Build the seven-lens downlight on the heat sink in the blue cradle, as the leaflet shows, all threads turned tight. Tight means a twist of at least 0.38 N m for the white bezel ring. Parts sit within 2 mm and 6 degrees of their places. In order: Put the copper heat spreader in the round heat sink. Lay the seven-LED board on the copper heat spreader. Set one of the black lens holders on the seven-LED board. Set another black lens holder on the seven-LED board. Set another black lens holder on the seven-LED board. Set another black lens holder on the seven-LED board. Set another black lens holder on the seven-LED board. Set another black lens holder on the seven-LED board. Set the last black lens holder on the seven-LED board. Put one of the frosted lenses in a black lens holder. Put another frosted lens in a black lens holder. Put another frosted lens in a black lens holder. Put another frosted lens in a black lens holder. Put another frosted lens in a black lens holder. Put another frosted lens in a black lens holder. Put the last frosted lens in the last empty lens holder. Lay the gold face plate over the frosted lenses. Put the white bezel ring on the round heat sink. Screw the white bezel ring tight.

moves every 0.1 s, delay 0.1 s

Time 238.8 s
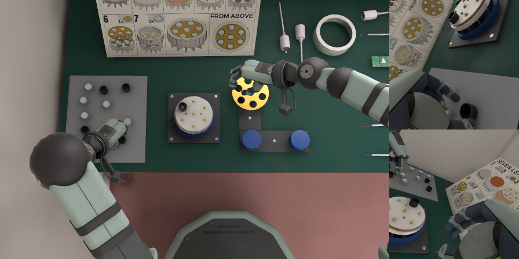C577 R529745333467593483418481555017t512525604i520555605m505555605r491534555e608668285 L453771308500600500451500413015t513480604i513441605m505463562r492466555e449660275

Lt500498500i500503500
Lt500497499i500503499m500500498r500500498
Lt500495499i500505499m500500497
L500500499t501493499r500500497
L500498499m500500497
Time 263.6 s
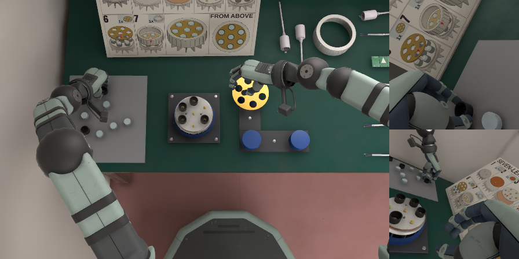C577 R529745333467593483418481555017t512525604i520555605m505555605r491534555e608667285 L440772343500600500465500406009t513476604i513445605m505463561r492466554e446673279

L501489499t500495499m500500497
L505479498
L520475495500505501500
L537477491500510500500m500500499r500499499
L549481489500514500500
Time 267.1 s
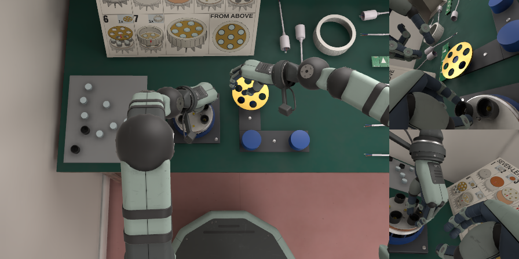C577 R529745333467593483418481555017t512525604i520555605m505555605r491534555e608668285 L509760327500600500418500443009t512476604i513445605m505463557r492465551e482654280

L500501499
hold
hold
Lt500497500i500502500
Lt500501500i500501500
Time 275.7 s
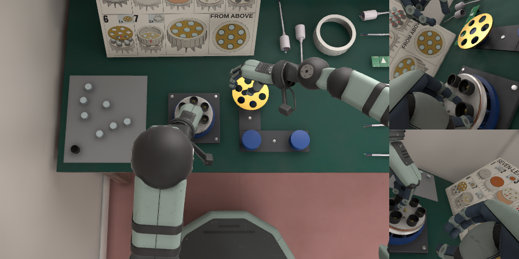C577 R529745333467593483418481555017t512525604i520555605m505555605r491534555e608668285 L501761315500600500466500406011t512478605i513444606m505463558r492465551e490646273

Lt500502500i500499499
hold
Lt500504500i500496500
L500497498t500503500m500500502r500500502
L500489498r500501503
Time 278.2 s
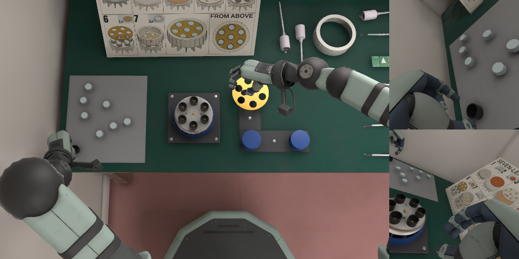C577 R529745333467593483418481555017t512525604i520555605m505555605r491534555e608668285 L422765301500600500534500406020t513483605i513439605m505463562r492466555e442651263

hold
hold
hold
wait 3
L501506500
L501514500t500497500i500502500
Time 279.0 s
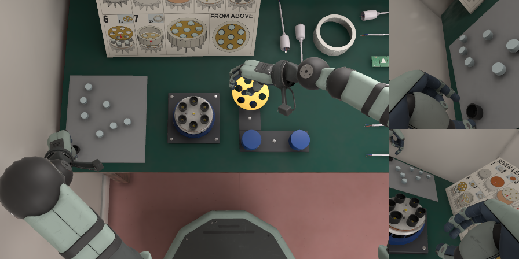C577 R529745333467593483418481555017t512525604i520555605m505555605r491534555e608668285 L422766301500600500534500406020t513483605i513439605m505463562r492466555e442652263

L500517501t500494500i500506500
L499515501t500491500i500509500
L500509500t500494500i500506500
Lt500496500i500506500
Lt500497499i500504499
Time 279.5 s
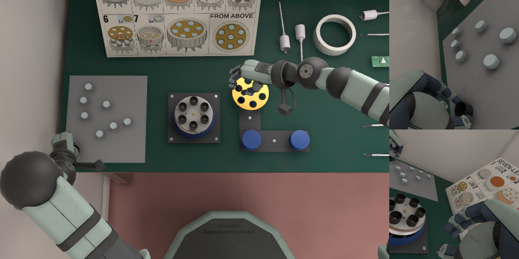C577 R529745333467593483418481555017t512525604i520555605m505555605r491534555e608668285 L422772302500600500534500406010t513477605i513445606m506463562r492466555e440657266

Li501505498m500500498r500500498
Lt501496498m500500497
L501497499r500500497
L501489499i500503499m500500498
L505479500501501500500
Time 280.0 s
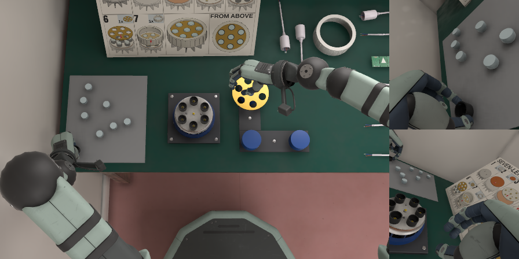C577 R529745333467593483418481555017t512525604i520555605m505555605r491534555e608668285 L422771302500600500534500406010t513477604i513446605m506463559r492466552e440656265

L519477504500506500500
L536480509500512500500
L547484512500517500500i501504499m500500499r500499499
L552487514500519500500
L554490514500519499500
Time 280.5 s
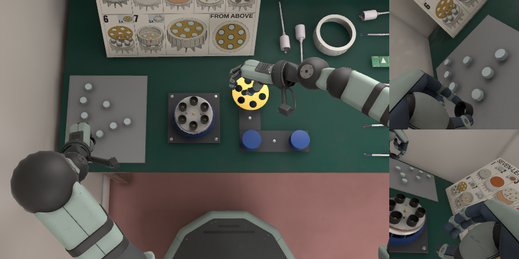C577 R529745333467593483418481555017t512525604i520555605m505555605r491534555e608668285 L440761307500600500513500401010t513477604i513445605m506463558r492465551e450647265

L554490513500519499500
L554489513500520500500
L554489514500520500500
L554490514500519499500
L553490514501519499500
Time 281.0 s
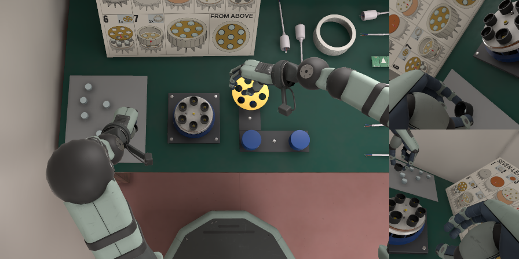C577 R529745333467593483418481555017t512525604i520555605m505555605r491534555e608668285 L468756314500600499477499403010t513477604i513445605m506463557r492465551e464644269

L554493514501517500500
L554496514500515500500
L551500513500512500500
L546502512500509499500
L536503508500506499500
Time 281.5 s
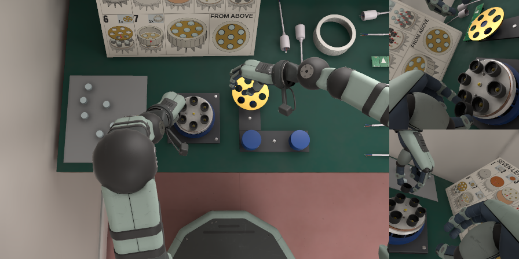C577 R529745333467593483418481555017t512525604i520555605m505555605r491534555e608668285 L495755321500600499453499411010t513477604i513445605m506463557r492465551e479644272

L524502505501504500500
L511504502t499497500
L503505500
L500505500
L500503499
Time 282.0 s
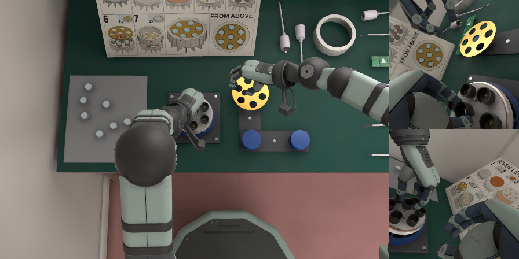C577 R529745333467593483418481555017t512525604i520555605m505555605r491534555e608668285 L502758323500600500450500413010t512477604i513446605m506463557r492465551e483647275

L500501499
Lt501496499
hold
hold
hold
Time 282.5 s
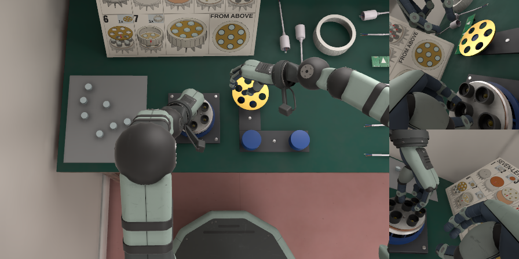C577 R529745333467593483418481555017t512525604i520555605m505555605r491534555e608668285 L502758323500600500450500413010t513477604i513446605m506463557r492465551e483647275

hold
L499500499
hold
L499499499
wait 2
L500502499
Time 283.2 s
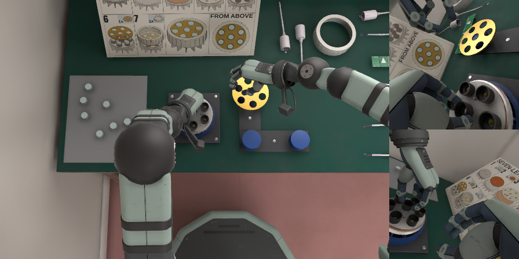C577 R529745333467593483418481555017t512525604i520555605m505555605r491534555e608668285 L501758323500600500450500413010t513477604i513446605m506463557r492465551e483647275

L500504499
L500504499
L500504499
L500503499
L500502499
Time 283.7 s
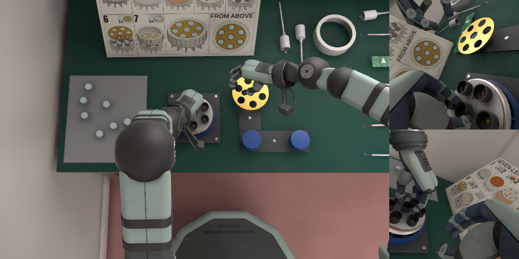C577 R529745333467593483418481555017t512525604i520555605m505555605r491534555e608668285 L501760323500600500450500413010t513477604i513446605m506463557r492465551e483649276

hold
hold
hold
Lt501498500i500502500
Lt499500500i500501500
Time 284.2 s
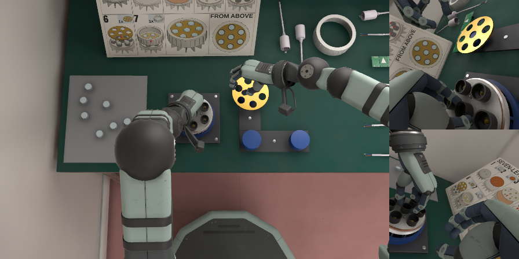C577 R529745333467593483418481555017t512525604i520555605m505555605r491534555e608668285 L501761323500600500450500413010t513477604i513446605m506463557r492465551e483649276

Lt500501500i500499500
hold
L500500499t500501500i500499500
Lt500502500i500499500
Lt500503500i500497500
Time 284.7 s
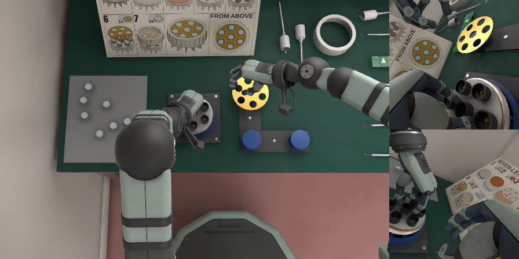C577 R529745333467593483418481555017t512525604i520555605m505555605r491534555e608668285 L501761323500600500450500413012t513478604i513444605m506463557r492465551e483649276

L500498499m500500501r500500501
L500490499m500500503r500501502
L499482499i500498500m500500504r500501503
L493478498r500501503
L483479498r500500502
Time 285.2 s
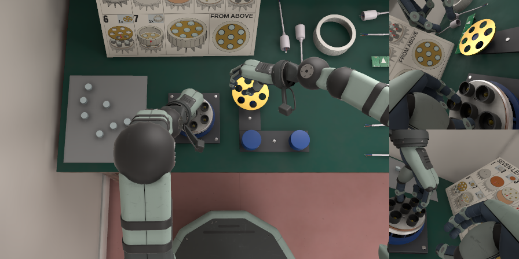C577 R529745333467593483418481555017t512525604i520555605m505555605r491534555e608668285 L501756323500600500450500413017t513481604i513440605m506463561r492466553e482645273

L469488497m500500501
L456497496r500500501
L450505496
L450510497
L453516496
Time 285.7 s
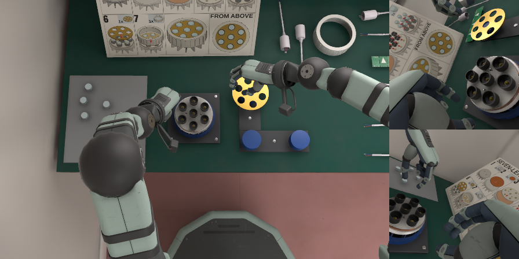C577 R529745333467593483418481555017t512525604i520555605m505555605r491534555e608668285 L481753322500600500450500413017t513481604i513440605m506463562r492466555e466645271

L455520496
L459520495
L464517496499501500500
L473513497
L482508498
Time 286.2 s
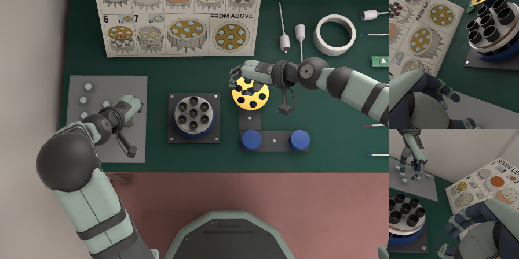C577 R529745333467593483418481555017t512525604i520555605m505555605r491534555e608668285 L460763321500600500450500414017t513481604i513440605m506463562r492466555e452655272

L491504498
hold
hold
hold
hold
hold
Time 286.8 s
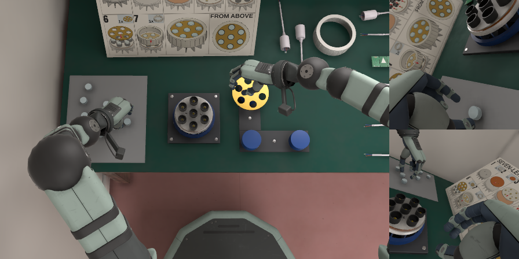C577 R529745333467593483418481555017t512525604i520555605m505555605r491534555e608668285 L456765320500600500450500414017t513481604i513440605m506463562r492466555e450656272

L502499499
hold
hold
hold
L501506499
L501514499t500498500i499501500
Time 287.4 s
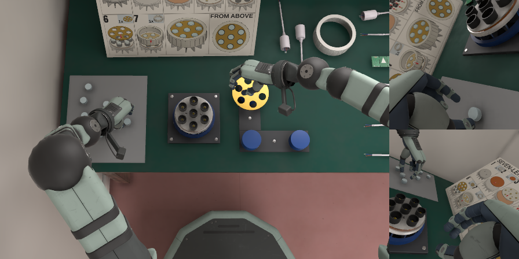C577 R529745333467593483418481555017t512525604i520555605m505555605r491534555e608668285 L457766320500600500450500414017t513481604i513440605m506463562r492466555e450657273

L500518499t500495500i499505500
L500515499t500491500i500508500
L501508499t500495500i501508500
L501502499t500496500
Lt500498499i500502499
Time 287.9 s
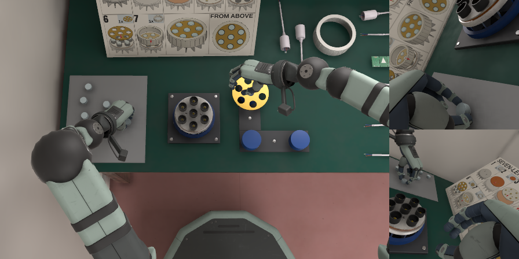C577 R529745333467593483418481555017t512525604i520555605m505555605r491534555e608668285 L457772320500600500449500414008t513475605i513447606m506463562r492466555e449662275

Lt500496499i500504499m500500499r500500498
Lm500500497
L501498499t501495499i501505499r500500497
L501491499m500500497
L503482499r500499498
